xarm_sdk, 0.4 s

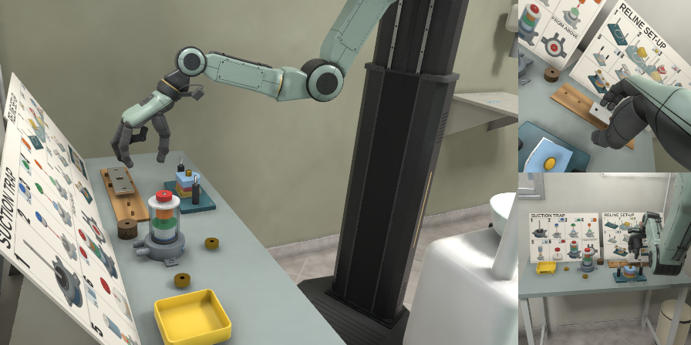R 612 -331 922, -1 1 -100, 92 -40 -1, 59, tips 19 18 148, 31 95 150, 8 97 150, -13 48 79. Base. Camera 1211 528 1325, -71 -59 -38, -65 75 7
arm.set_servo_cartesian([612.5, -331.1, 921.6, -179.5, -0.5, 66.5])
arm.set_gripper_position(436)
arm.move_thumb(19.4, 17.5, 148.4)
arm.move_index(30.7, 94.6, 149.9)
arm.move_middle(8.2, 96.8, 149.7)
arm.move_ring(-13.3, 48.1, 79.1)
base.move(0.0, 0.0, 0.0)

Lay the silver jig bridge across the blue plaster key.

arm.set_servo_cartesian([635.2, -401.3, 895.2, -180.0, 0.0, 66.0])
arm.set_gripper_position(462)
arm.move_thumb(19.5, 15.0, 148.4)
arm.move_index(30.8, 96.8, 149.7)
arm.move_middle(8.2, 97.0, 149.7)
arm.move_ring(-13.4, 48.3, 79.5)
base.move(-0.1, 0.0, 0.0)
